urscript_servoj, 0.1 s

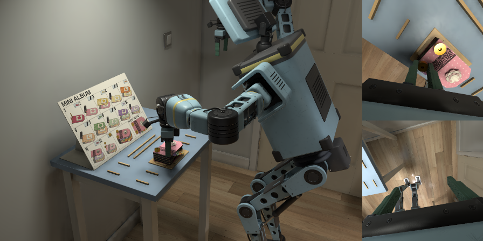R joints 12 137 31 109 -47 80 -144, 439 -305 286, 0 0 -100, 0 -100 0, 110. L joints 75 93 -50 125 89 -84 -122, 364 447 64, 0 0 -100, 43 -90 0, 21. Torso joints 361. Base. Camera -253 1552 813, 41 -80 -44, -89 -45 0
servoj([0.2064, 2.3941, 0.5441, 1.8981, -0.8128, 1.4046, -2.5153]) # right
rq_move(0) # right
servoj([1.3106, 1.6279, -0.8723, 2.1748, 1.5529, -1.4705, -2.1337]) # left
rq_move(206) # left
set_torso([0.361])
set_base([0.000, 0.000, 0.0000])

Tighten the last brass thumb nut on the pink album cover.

servoj([0.2066, 2.3950, 0.5446, 1.8978, -0.8121, 1.4048, -2.5150]) # right
servoj([1.4754, 1.6218, -1.0315, 2.1744, 1.5476, -1.4808, -2.2994]) # left
rq_move(227) # left
set_base([0.000, 0.000, 0.0002])
